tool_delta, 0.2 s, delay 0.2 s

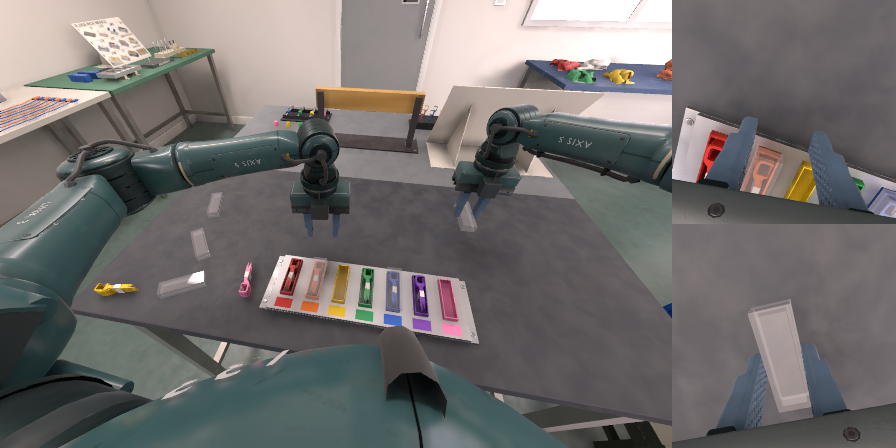R 311 391 420, 0 100 -1, 99 0 -16, 30. L -29 396 364, 0 100 1, 100 0 -1, 44. Base. Head 13 46. Camera 469, 0 72 70, 100 0 0

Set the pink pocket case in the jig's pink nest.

R500500500500500500491 L554394500501500492500 B500500500
